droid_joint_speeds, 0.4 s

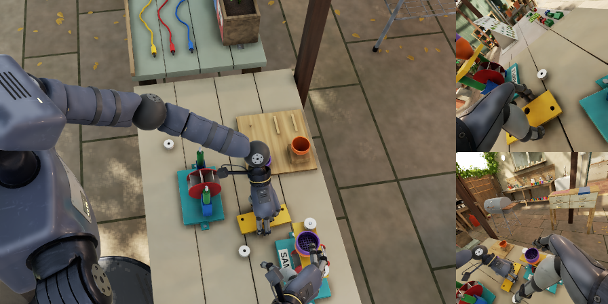R joints 17 80 -28 116 -84 26 -140, 500 -263 303, 7 76 -64, 100 -9 0, 96, tips 15 -12 123, 21 106 124, 4 106 125, -13 107 122, -28 104 102. L joints 55 3 -75 40 96 -57 -78, 549 -46 18, 0 0 -100, 15 99 0, 63, tips 15 -9 124, 23 -86 125, 6 -87 125, -10 -40 66, -21 -39 59. Torso joints 791. Base. Camera 189 -553 1403, 23 46 -86, 91 -41 2

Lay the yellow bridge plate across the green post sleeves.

[0.00, 0.00, 0.00, 0.00, 0.00, 0.00, 0.00, 0.00, 0.000, 0.000, 0.000, 0.000, 0.000, 0.000, 0.000, 0.000, 0.000, 0.000, 0.000, 0.000, 0.000, 0.000, 0.000, 0.00, 0.00, 0.00, 0.01, 0.00, 0.00, 0.00, 0.37, 0.000, -0.009, 0.000, 0.000, 0.013, 0.000, 0.000, 0.011, 0.000, 0.000, 0.000, 0.003, 0.000, 0.000, 0.000, 0.000, 0.000, 0.000, 0.000]
